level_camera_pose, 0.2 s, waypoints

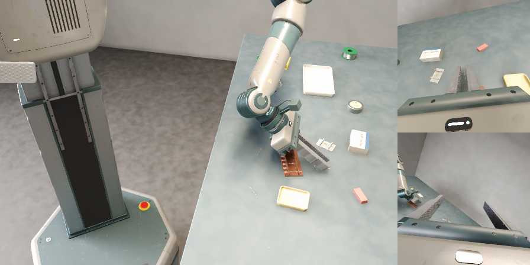R -205 243 351, 99 7 9, 11 -39 -91, 128. L 332 785 759, 76 62 -21, -27 0 -96, 16. Camera 806, 0 67 75, 100 1 0
R449561338599507509511461409128 L583696440576562479473500404016

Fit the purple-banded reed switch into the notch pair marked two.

L583697440576562479473500404013
